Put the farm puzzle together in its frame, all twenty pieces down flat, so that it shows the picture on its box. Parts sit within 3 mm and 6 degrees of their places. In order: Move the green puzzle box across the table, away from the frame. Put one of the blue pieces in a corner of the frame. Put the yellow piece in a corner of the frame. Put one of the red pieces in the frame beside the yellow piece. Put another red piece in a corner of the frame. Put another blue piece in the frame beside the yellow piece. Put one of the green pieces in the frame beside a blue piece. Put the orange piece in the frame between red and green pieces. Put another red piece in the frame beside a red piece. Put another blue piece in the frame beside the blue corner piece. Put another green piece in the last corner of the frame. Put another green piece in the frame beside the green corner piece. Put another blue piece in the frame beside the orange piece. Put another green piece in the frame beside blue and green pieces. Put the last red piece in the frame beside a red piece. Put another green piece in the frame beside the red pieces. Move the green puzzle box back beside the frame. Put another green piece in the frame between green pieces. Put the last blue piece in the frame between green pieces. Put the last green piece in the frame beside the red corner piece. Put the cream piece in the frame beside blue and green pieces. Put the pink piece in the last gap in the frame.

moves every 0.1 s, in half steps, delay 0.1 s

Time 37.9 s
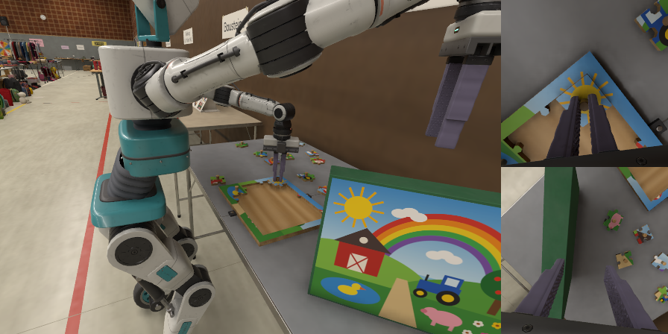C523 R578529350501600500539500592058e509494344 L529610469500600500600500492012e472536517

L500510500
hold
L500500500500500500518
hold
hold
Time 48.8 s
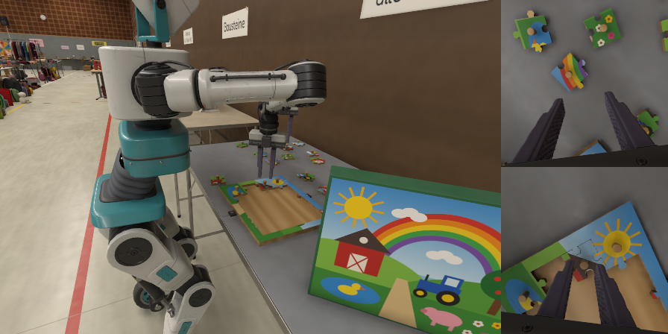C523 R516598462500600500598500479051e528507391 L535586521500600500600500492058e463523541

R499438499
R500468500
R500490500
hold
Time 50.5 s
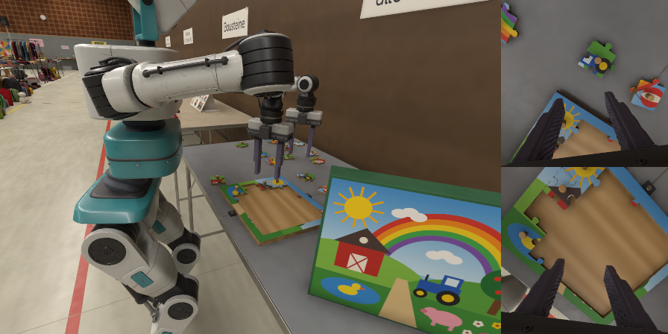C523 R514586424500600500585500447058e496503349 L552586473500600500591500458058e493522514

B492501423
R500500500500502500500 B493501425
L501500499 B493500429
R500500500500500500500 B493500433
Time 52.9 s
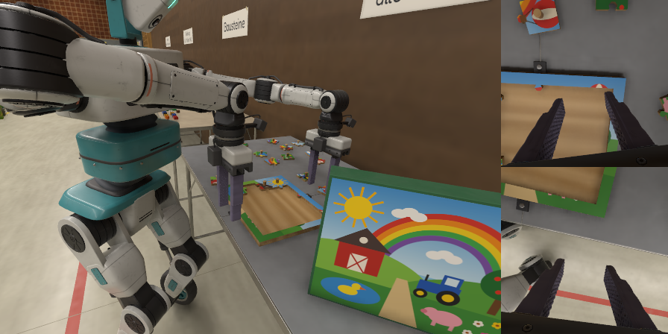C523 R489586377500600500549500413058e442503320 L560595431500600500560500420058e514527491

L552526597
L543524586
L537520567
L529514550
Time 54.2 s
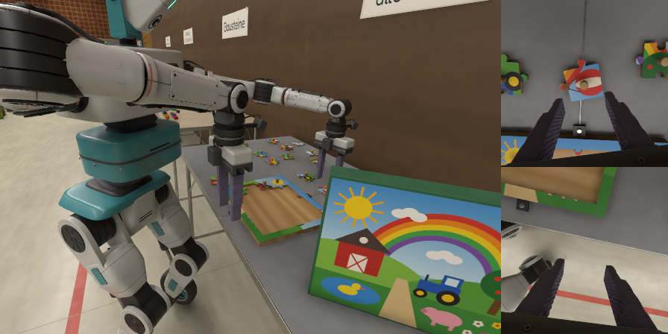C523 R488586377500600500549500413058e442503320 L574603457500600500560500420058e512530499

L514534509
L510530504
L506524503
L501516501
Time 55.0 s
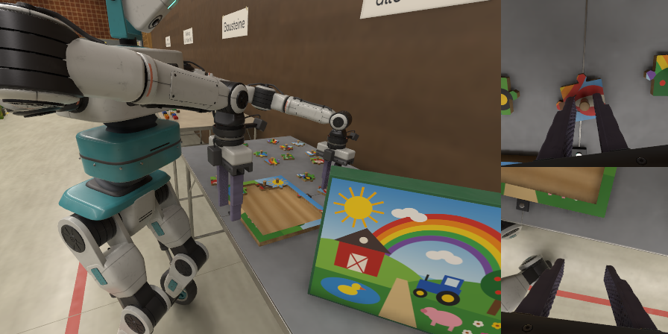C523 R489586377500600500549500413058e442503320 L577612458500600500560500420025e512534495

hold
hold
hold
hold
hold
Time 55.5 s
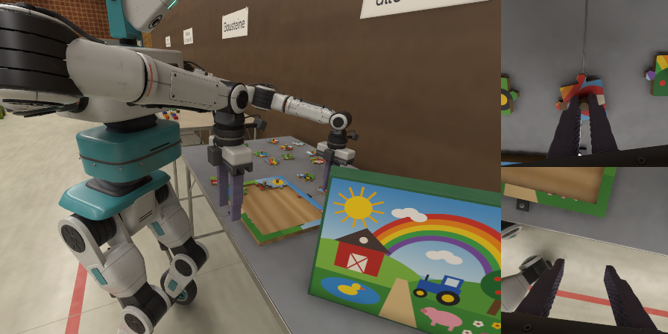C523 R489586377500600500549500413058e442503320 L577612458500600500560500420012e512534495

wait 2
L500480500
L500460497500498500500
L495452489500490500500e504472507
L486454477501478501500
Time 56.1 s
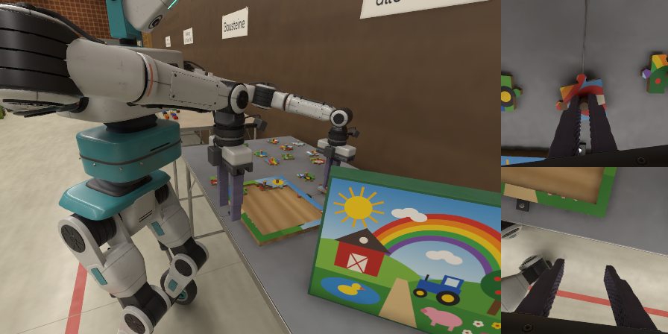C523 R489586377500600500549500413058e442503320 L577607457500600500562500421012e513530497

L478466460500464500500
L469480444500450500500
L462490431500436500500
L455496418499426501500
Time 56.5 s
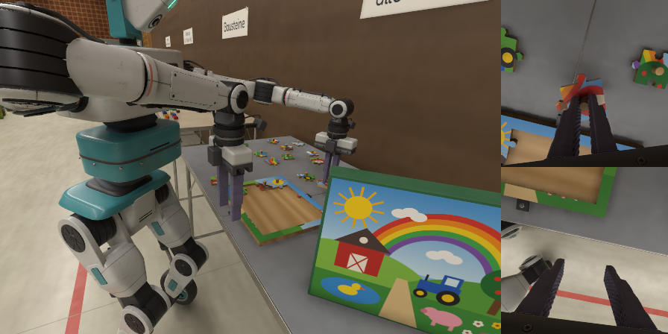C523 R489586377500600500549500413058e442503320 L571600447501600500583500445012e513529495

L452502413499422501500
L455504416500422500500e501504455
L458506424500428500500e501502455
L463506433499438501500e498504460
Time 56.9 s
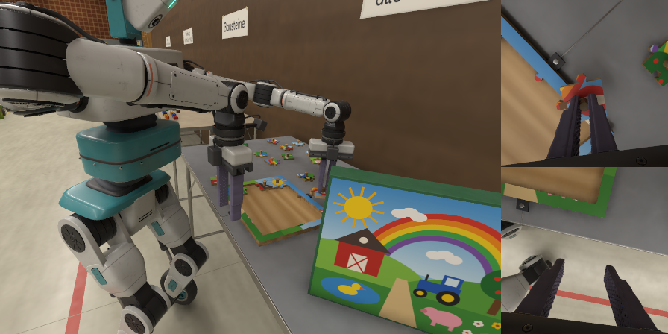C523 R489586377500600500549500413058e442503320 L561601429501600500600499501012e513530485

L469510447499450501500
L477512458500462500500
L485512473500474500500
L490510484499484501500
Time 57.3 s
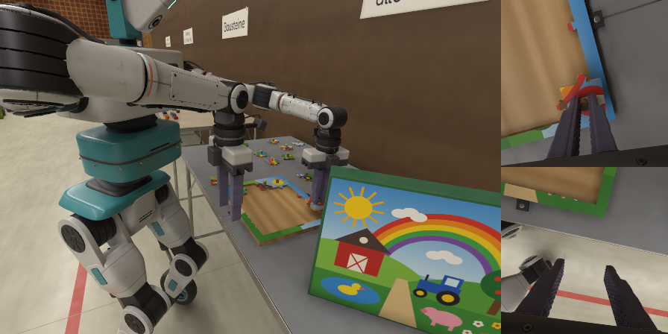C523 R489586377500600500549500413058e442503320 L555603417500600500594500535012e512532479

L496516493
L500522497500498500500
L500518500
L500512500
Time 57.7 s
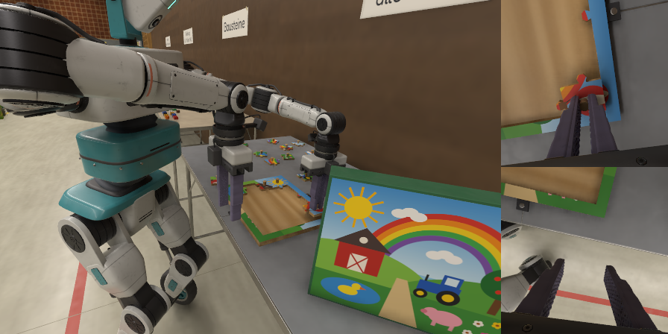C523 R489586377500600500549500413058e442503320 L554607416500600500592500540012e512534478

hold
hold
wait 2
L501502501
L501504501
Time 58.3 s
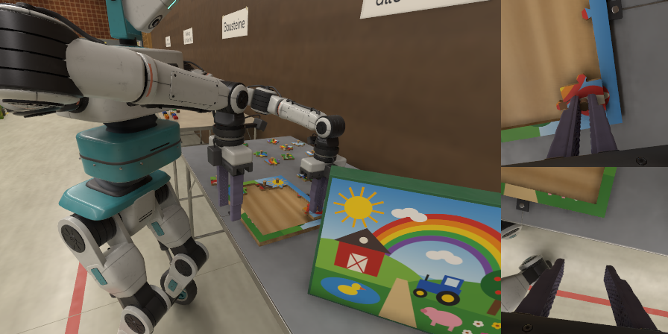C523 R489586377500600500549500413058e442503320 L554608416500600500592500540012e512534478

L500506500
L500508500
L500510500
L500510500
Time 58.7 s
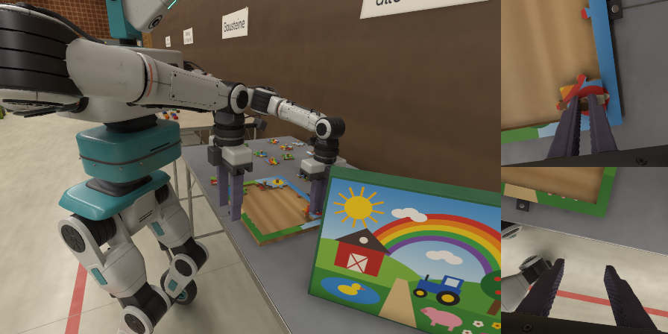C523 R489586377500600500549500413058e442503320 L554609416500600500592500540012e511535477

L500510500
L500508500
L500502500
L500500500500500500518
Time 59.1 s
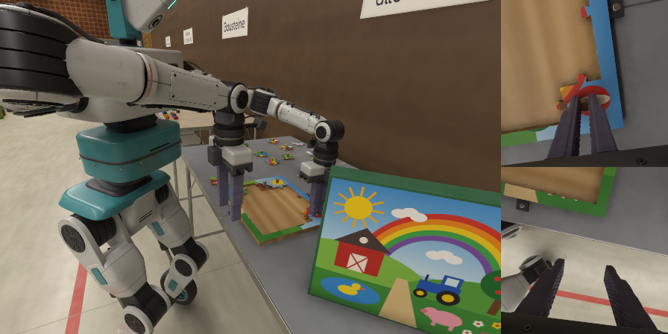C523 R488586377500600500549500413058e442503320 L554611416500600500592500540012e511536477

hold
hold
hold
hold
hold
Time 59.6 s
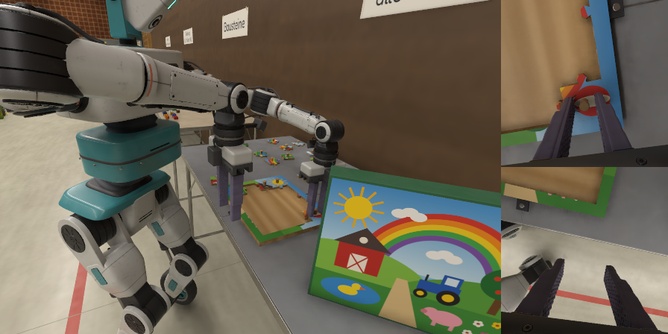C523 R489586377500600500549500413058e442503320 L554611416500600500592500540030e511536477

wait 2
L500474500
L500450503500500500528
L501442516501504499500
L502450534503508500500
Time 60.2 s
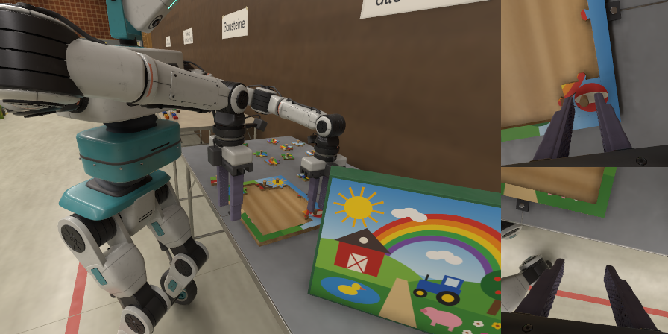C523 R488586377500600500549500413058e442503320 L554604417500600500592500540030e512532480

L507466560504516502500e507478548
L510480582506522503500e504482562
L512492605507528504500e500490575
L514498619508532503500e495492582
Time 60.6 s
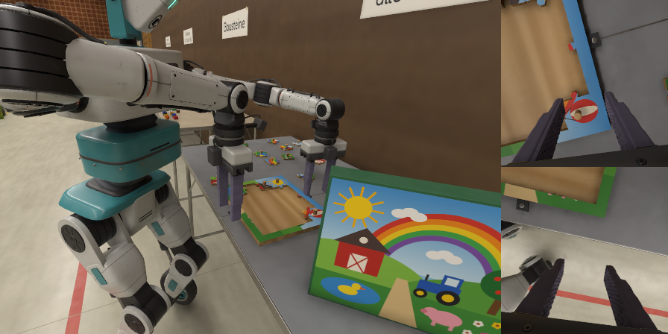C523 R489586377500600500549500413058e442503320 L556597432500600504596499526058e513528494

L516500623508532503500
L516498623510532502500
L517500625508532500500
L520502625508532500500
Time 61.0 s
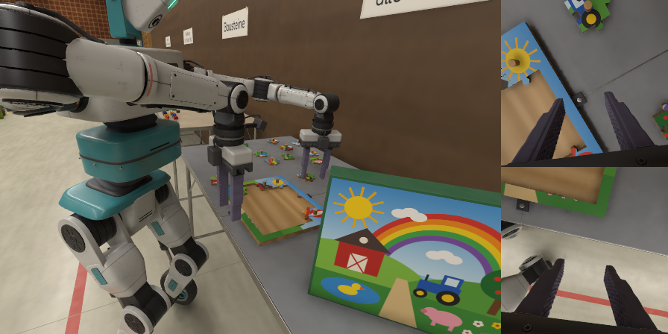C523 R489586377500600500549500413058e442503320 L559597460501599510600499501058e510527513

L521500624508532500500
L521500624510534499500e472484566
L520500622510534499500
L523498622509532497500
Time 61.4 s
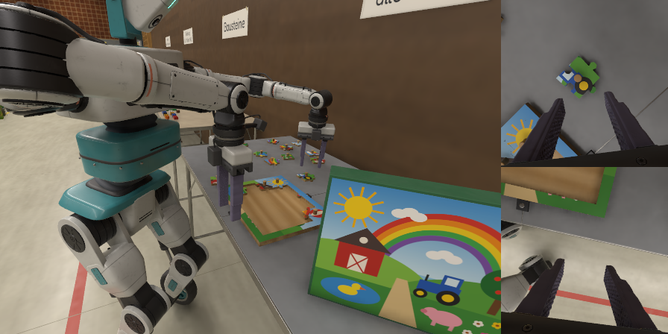C523 R488586377500600500549500413058e442503320 L564597488505599516597500475058e503525528

L526500622509532497500
L526500622510534496500
L527500621509534495500
L527498621509534495500
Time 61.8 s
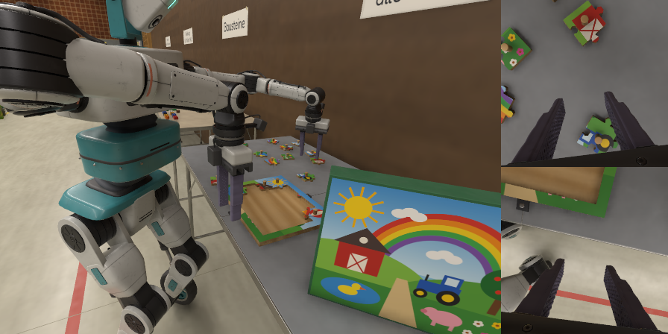C523 R489586377500600500549500413058e442503320 L569597515511597520587500451058e495524539

L527500621509534495500
L527502618506534494500
L526504608506532494500
L523508594506528494500
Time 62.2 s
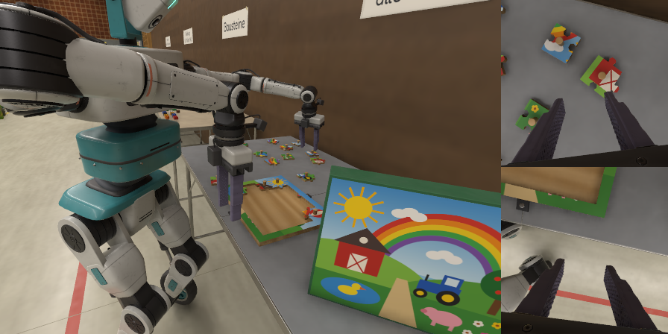C523 R489586377500600500549500413058e442503320 L575597542520596521572500431058e488524546

L520512575506522494500
L516516557503516494500e497496506
L510516540502512496500
L507510524503508497500
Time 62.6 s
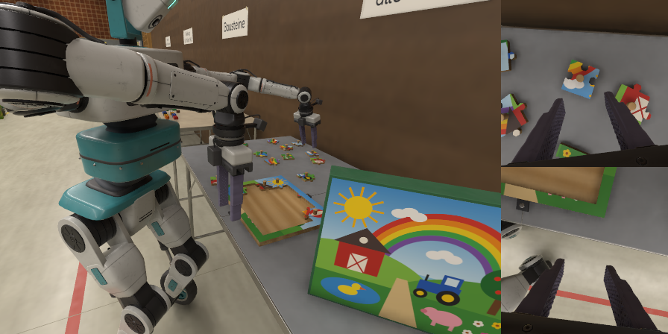C523 R489586377500600500549500413058e442503320 L579600557527594520560500420058e487523547

L503506511
hold
hold
L514512506500500500467
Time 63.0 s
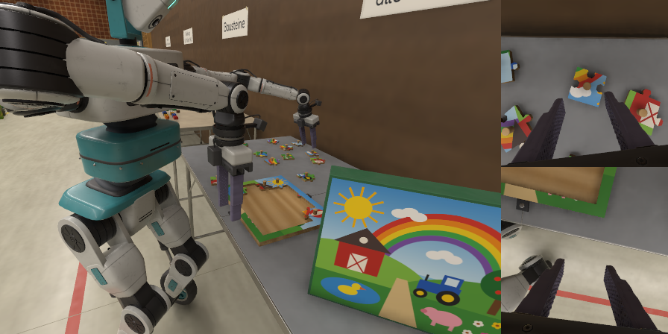C523 R489586377500600500549500413058e442503320 L580601559528594520558500419058e487524547

L528524512
L531532512
L528532512
L518528507
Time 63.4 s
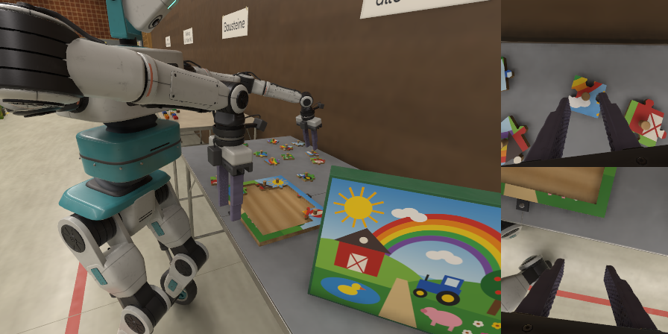C523 R489586377500600500549500413058e442503320 L585607562527594520558500419025e494528539

L508522503
L504514502
L503508500
L501504501
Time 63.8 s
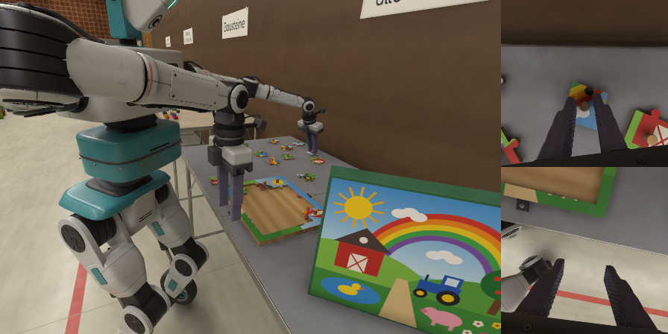C523 R489586377500600500549500413058e442503320 L587611563528594520558500419025e496530536

hold
hold
L499500499500500500475
hold
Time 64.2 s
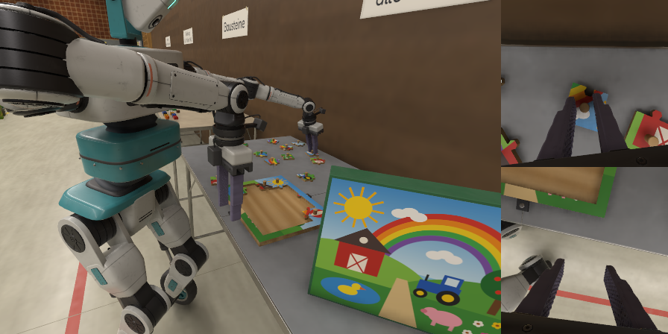C523 R489586377500600500549500413058e442503320 L587611563528594520558500419025e496530536

hold
hold
hold
hold
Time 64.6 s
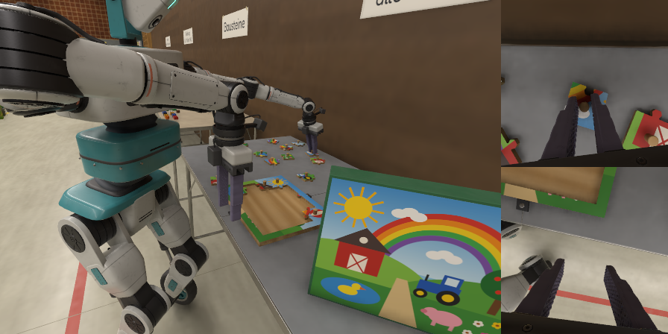C523 R489586377500600500549500413058e442503320 L587611563528594520558500419013e496530537

hold
hold
L500480500
L499460499500498500500
L493446493500490500500
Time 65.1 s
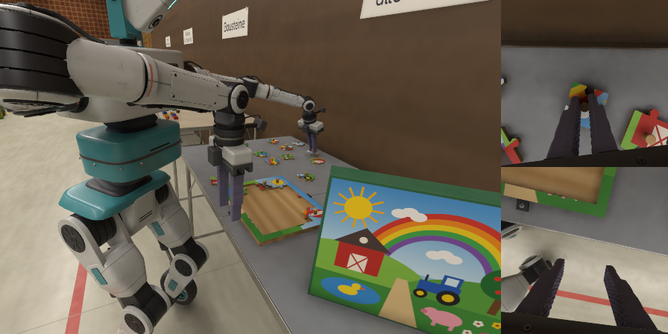C523 R489586377500600500549500413058e442503320 L587607563528594520559500419012e495528538

L486444480500478500500
L474456464500464500500
L464472451500450500500
L455488438499436501500
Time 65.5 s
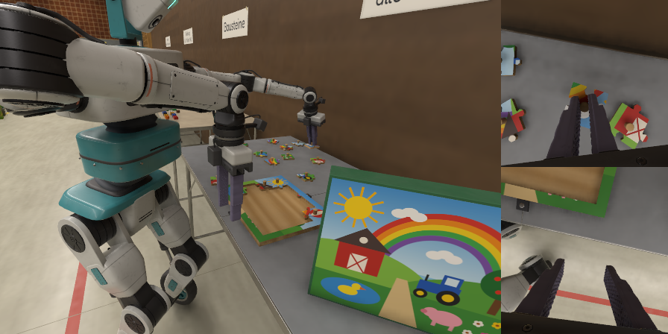C523 R488586377500600500549500413058e442503320 L581597555522594527578499437012e492524542

L446498430499426501500
L444500424500424503500e523498475
L444500421500424503500e526498469
L445502420499422501500e529502467
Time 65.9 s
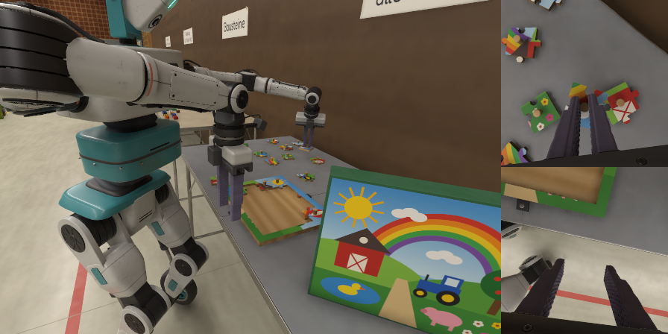C523 R489586377500600500549500413058e442503321 L569596539504594534599499490012e496523538

L445502417499422501500
L448500414499422501500
L450502413499422501500
L452502413499422501500
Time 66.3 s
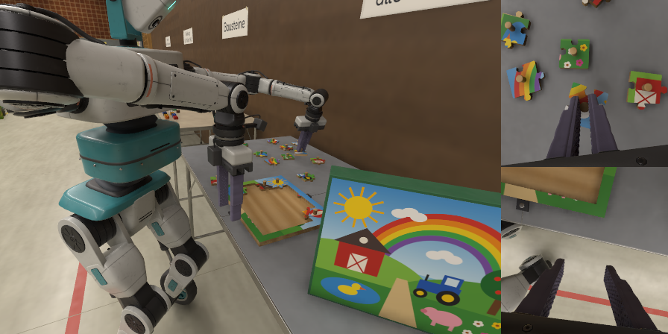C523 R488586377500600500549500413058e442503320 L558597520485594530588499548012e501525532

L452502413500422503500
L455502413497422503500
L458502410499424501500e509504483
L462502409499424501500
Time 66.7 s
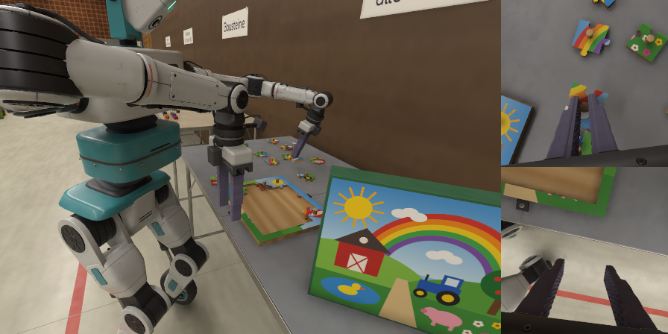C523 R489586377500600500549500413058e442503320 L548597501470594516546499589012e503527527

L465500409499422501500
L468500409499422501500
L470502407499422499500
L472502407499422499500
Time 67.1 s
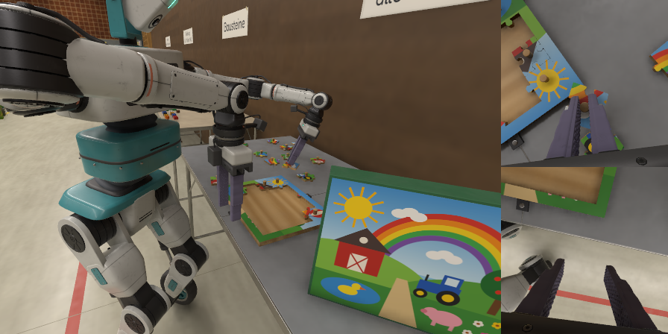C523 R489586377500600500549500413058e442503320 L541597480467594497488499599012e503529527

L475504410499424501500e491506511
L478508419499430501500e491500514
L480512427497438500500e491504514
L486516442497450500500
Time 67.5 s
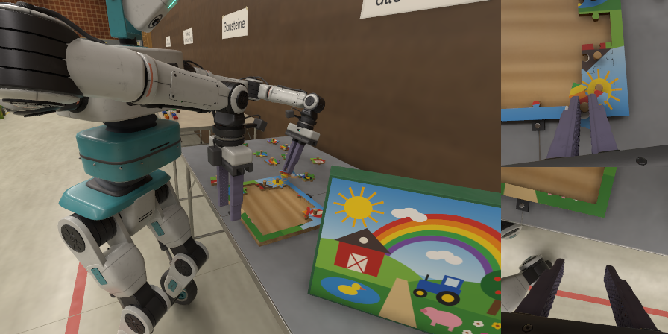C523 R488586377500600500549500413058e442503320 L536598464472594482444499583012e502530528

L491518456499462501500
L495518472500474500500
L496516482499484499500
L499518493
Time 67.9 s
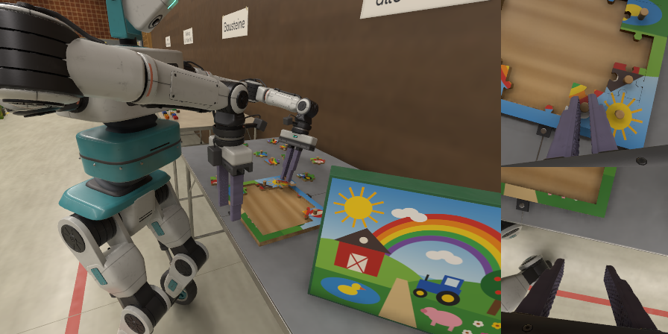C523 R489586377500600500549500413058e442503320 L534603454478594474424500565012e501533529

L500522500
L500520500
L500512500
hold
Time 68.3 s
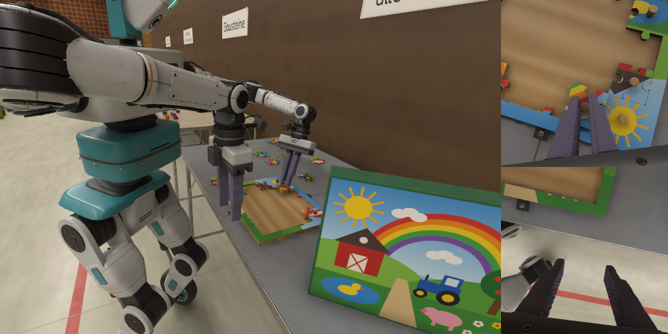C523 R489586377500600500549500413058e442503320 L534606454478594473423500564012e501534529

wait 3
L500502500
L501504501
L501508501
L500508500
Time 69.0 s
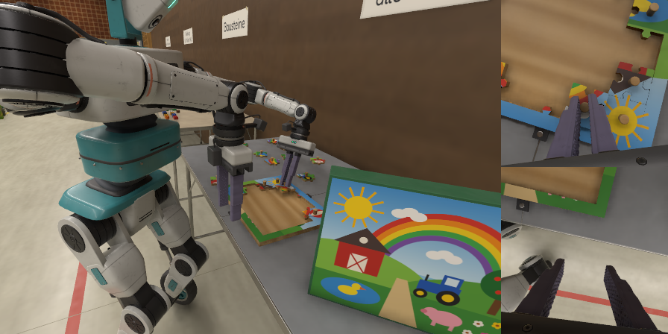C523 R489586377500600500549500413058e442503320 L534607454478594473423500564012e501534529

L500510500
L500510500
L500510500
L500508500
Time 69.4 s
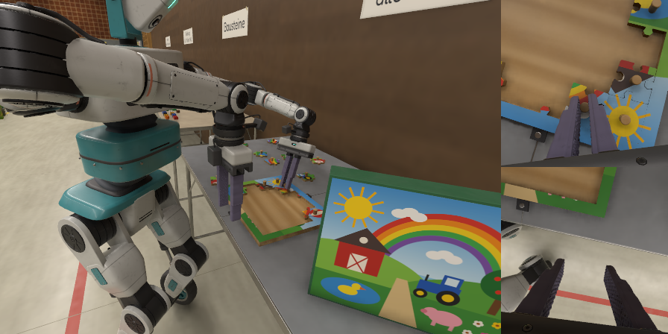C523 R489586377500600500549500413058e442503320 L534609454478594473423500564012e501535529

L500502500
L500500500500500500518
hold
hold
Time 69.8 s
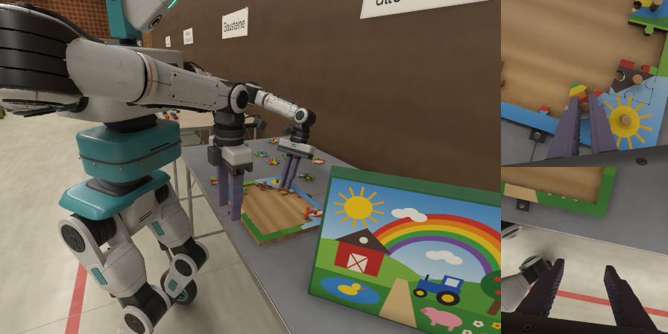C523 R489586377500600500549500413058e442503320 L534610454478594473423500564014e501535529

hold
hold
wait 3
L501474499
L499450501500500500528
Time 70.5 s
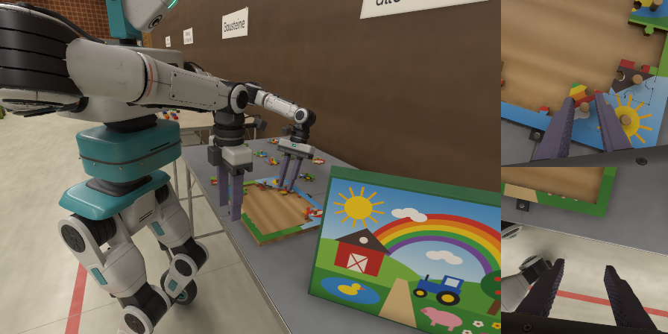C523 R489586377500600500549500413058e442503320 L534609454478594473423500564030e501535529

L497444517501508499500
L494452537503518500500
L490468562501532501500
L488484586501544499500
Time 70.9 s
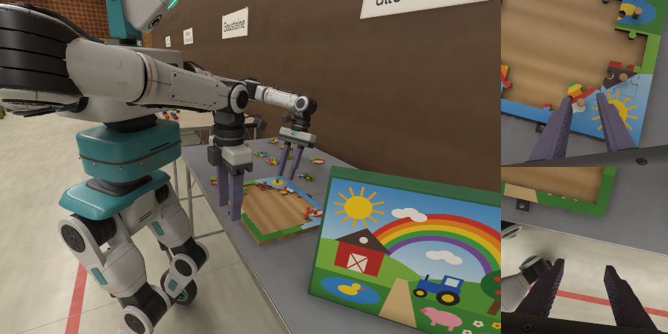C523 R489586377500600500549500413058e442503320 L533598460476594476430500572057e499531533

L488494609501554499500
L486498624501562499500
L487500631503566497500
L490502631503566497500e464480540
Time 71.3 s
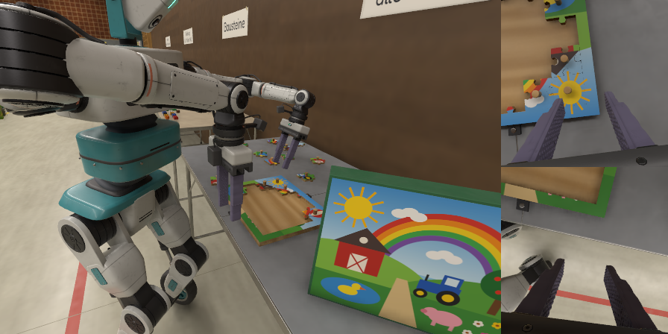C523 R489586377500600500549500413058e442503320 L531596485471595489467501594058e492528542

L493502631501566499500e464478537
L497500633500568497500
L499500632502568496500
L501500629502568496500
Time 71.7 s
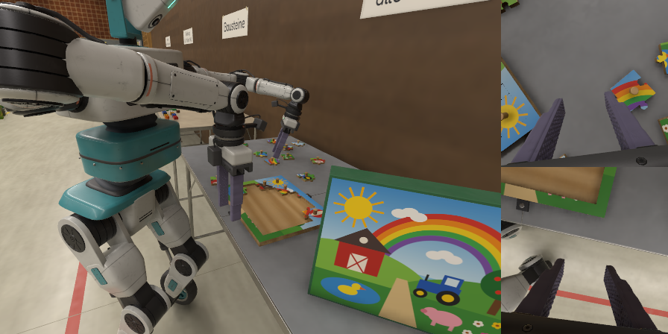C523 R489586377500600500549500413058e442503320 L529597515471596504518501598058e483523551

L504500629500568497500
L507502629500570497500
L507502629500570497500
L509500627499570496500
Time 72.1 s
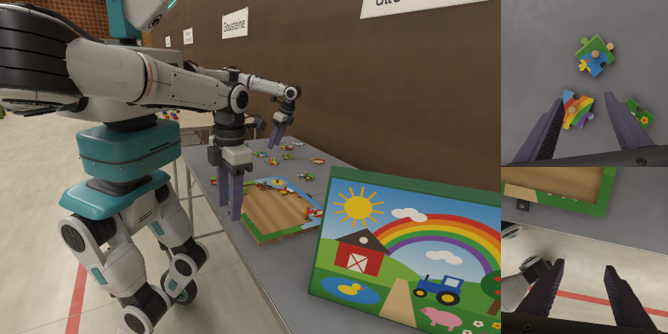C523 R489586377500600500549500413058e442503320 L530597544480596517565501576058e472520557

L511500628497572497500
L510500626499574499500
L510500626499574499500
L511500622497574497500e466490513
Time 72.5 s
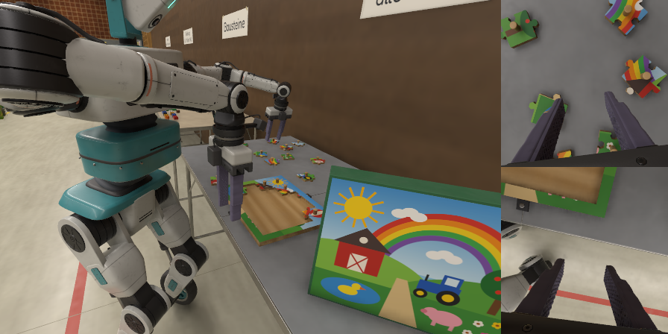C523 R489586377500600500549500413058e442503320 L532597572492597523595501530058e463515561

L510504612497570497500e477496508
L509510596497562500500e491502503
L507514579499550499500
L509516558499540499500
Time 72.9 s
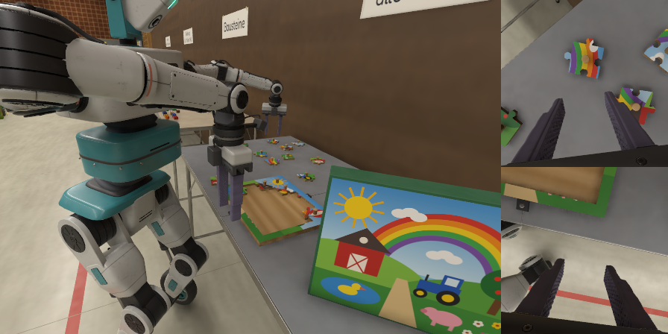C523 R488586377500600500549500413058e442503320 L533598596504598521598501481058e461516562

L503516538500528500500
L502514523500516500500
hold
L501502501500502500500
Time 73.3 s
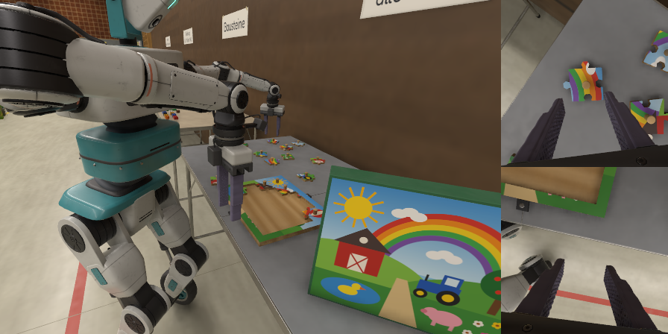C523 R489586377500600500549500413058e442503320 L534601604507598519593500463058e463517561

hold
hold
L507512510501500499467
L512524519
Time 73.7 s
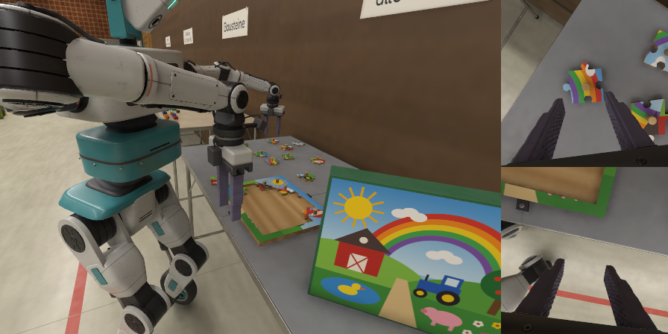C523 R488586377500600500549500413058e442503320 L534602604508598519593500463058e464517561

L514532520
L512532519
L508528511
L504524504
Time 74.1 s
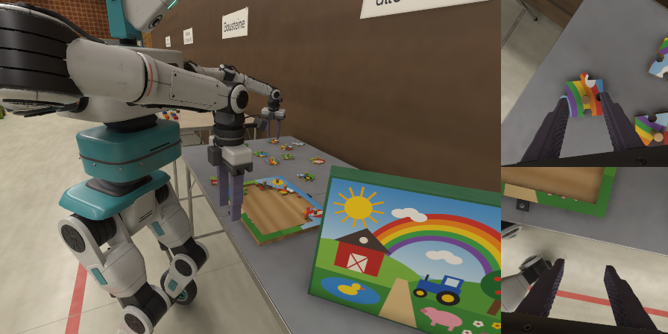C523 R489586377500600500549500413058e442503320 L537609609508598519593500463026e471521558

L503516503
L501508501
L500504500
hold
